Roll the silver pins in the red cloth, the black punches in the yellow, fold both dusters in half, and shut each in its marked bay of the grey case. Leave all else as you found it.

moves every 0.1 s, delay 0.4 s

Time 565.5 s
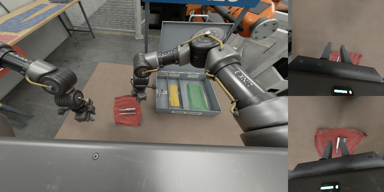C558 R494644330490599495543500410024e558549328 L426642299501600500493500600029e380533313 E502558

R533499522500484500500
R534500522500483500500e516490499
R533500521500483500500
R534500522500484500500
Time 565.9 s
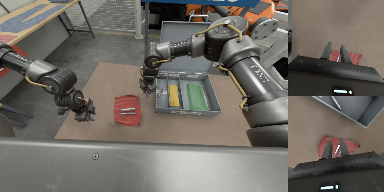C558 R508640339492599493562500421024e568544328 L426642299501600500493500600029e380533313 E502558

R532501521500484500500
R529507519501486500500
R522514514501489500500
R513522508500494500500
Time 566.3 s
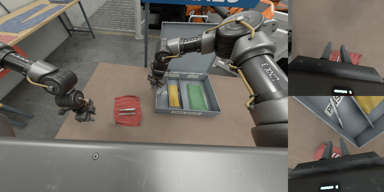C558 R522641349493599491579500439024e574541328 L426643299501600500493500600029e380534314 E502558

R505526503
R501528500
R499528500
R499528500
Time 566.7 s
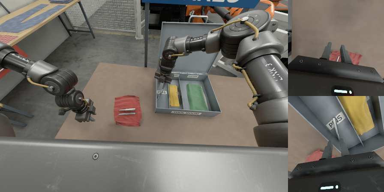C558 R533645356495599490589500454024e576544328 L426643299501600500493500600029e380534314 E502558

R500527500e495524501
R501517500e499516500
Re501508501
hold
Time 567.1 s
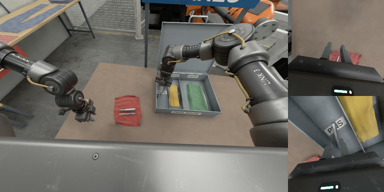C558 R533657356495599490589500455024e574553328 L426643299501600500493500600029e380534314 E502558

hold
R500500499
R500502499
R500505499
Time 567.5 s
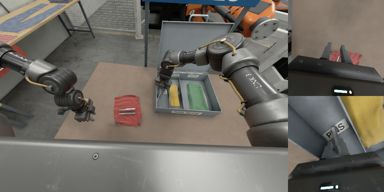C558 R533662356495599490589500455024e574556328 L426642299501600500493500600029e380533313 E502558

R500506500
R500506500
R500505499
R501505499
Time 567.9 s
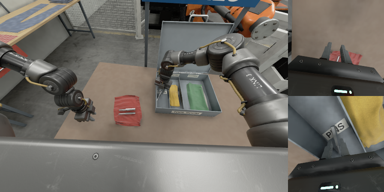C558 R533662356495599490589500455024e574557328 L426642299501600500493500600029e380533313 E502558

R501506500501499499500
R501506500
R500505499500500500500
R500503499
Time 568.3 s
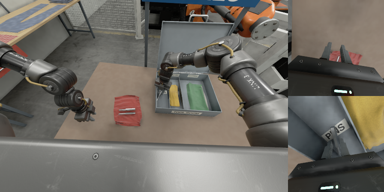C558 R533665356495599490589500455024e573559328 L426642299501600500493500600029e380533313 E502558

hold
hold
hold
R500500500500500500476
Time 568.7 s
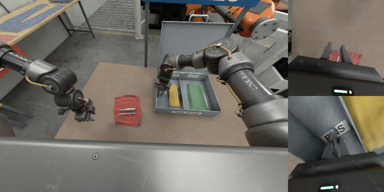C558 R534667356496599491589500455024e573560328 L426642299501600500493500600029e380533313 E502558

hold
hold
hold
hold
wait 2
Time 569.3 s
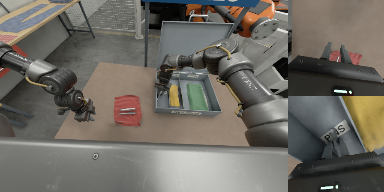C558 R534667356496599491589500455016e573561328 L426642299501600500493500600029e380533313 E502558

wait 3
R501494499
R501489499
R500486500
R500485500
R500482500
R500481499
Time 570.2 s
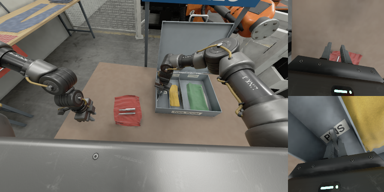C558 R534665355496599491589500455015e574559328 L426642299501600500493500600029e380533313 E502558

R500477499
R500474499
R499472498
R498472497
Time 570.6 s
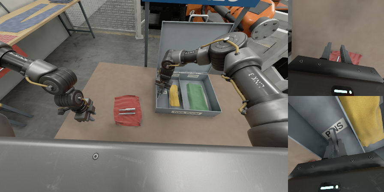C558 R534658355496599491589500455015e576554328 L426642299501600500493500600029e380533313 E502558

R494474494500503500500
R488478490500506500500
R481486484499510500500
R476493480499513500500
